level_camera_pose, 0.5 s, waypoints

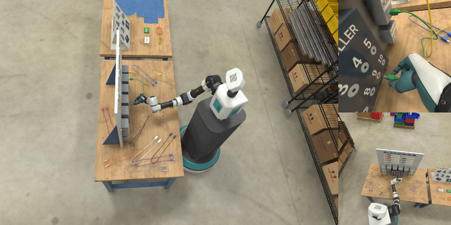R -78 1884 1046, -68 70 -23, -7 26 96, 4, tips 16 32 124, 16 58 126, 6 44 65, -10 43 57, -22 41 52. Base. Camera 1968, 11 88 45, 99 -12 0
R480971511432570477493526596004t500500500i500500500m500500500r500500500l500500500 B500500500

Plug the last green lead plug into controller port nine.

R477971511433571479497526597000t501507498i501494498l500501500
